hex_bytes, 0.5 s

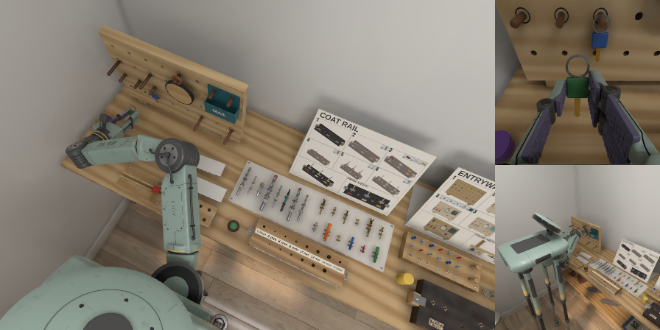R -380 966 611, 39 36 85, 91 0 -42, 27. Base. Camera 1100, 6 92 40, 100 -7 0

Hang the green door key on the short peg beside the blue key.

9686E49DE7F7BE27F3D01800800800
